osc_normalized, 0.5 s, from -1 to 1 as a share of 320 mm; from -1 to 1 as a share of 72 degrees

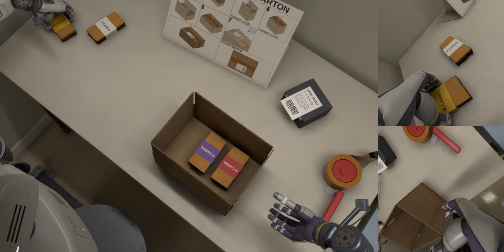R 555 -327 247, -21 96 -21, 5 -20 -98, 96, tips 15 -12 123, 21 105 125, 4 106 126, -13 107 122, -28 104 102. L 468 644 20, -11 1 -99, -99 8 11, 61, tips 16 -8 125, 21 -85 126, 4 -85 126, -13 -84 122, -27 -83 109. Base. Camera 273 -303 1317, 22 25 -94, 76 -65 0

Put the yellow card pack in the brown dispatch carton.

[0.000, 0.000, 0.000, 0.000, 0.000, 0.000, -1.00, 0.000, 0.000, 0.000, 0.000, 0.000, 0.000, 0.000, 0.000, 0.000, 0.000, 0.000, 0.000, 0.000, 0.000, 0.000, 0.019, -0.155, 0.181, -0.001, 0.000, -0.074, 0.08, 0.001, -0.018, -0.003, 0.000, 0.014, -0.003, 0.000, 0.013, -0.003, 0.000, 0.000, 0.000, -0.003, 0.007, 0.000, 0.000, 0.000, 0.000]
